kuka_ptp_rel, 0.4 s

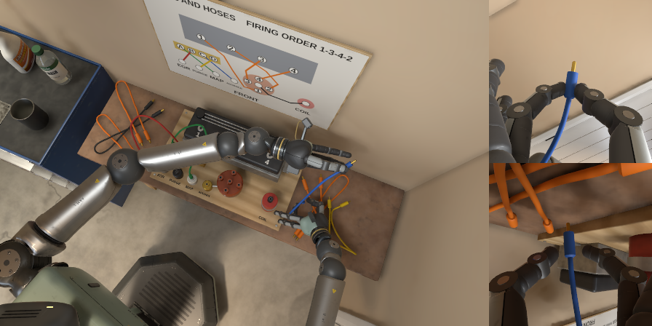R joints 70 55 -82 78 -34 17 -40, 713 -254 62, 48 61 -62, -85 50 -17, 26, tips 0 -23 145, 23 103 129, 0 21 146, -23 102 129. L joints 91 -1 -88 46 8 27 -117, 750 -268 463, 27 -95 17, -52 0 85, 5, tips 0 12 144, 23 -78 145, 0 -11 147, -23 -78 145. Torso joints 701. Base. Camera 404 -226 1309, 23 18 -96, 61 -79 0

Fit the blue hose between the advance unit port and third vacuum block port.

R: GRIP(18.5)
R: SET_thumb({thumb_x 0.0, thumb_y 3.2, thumb_z 0.0})
R: SET_middle({middle_x 0.0, middle_y -4.6, middle_z -0.1})
L: PTP_REL {A1 0.01, A2 0.03, A3 0.00, A4 0.06, A5 0.00, A6 -0.03, A7 0.00}
L: GRIP(0.0)
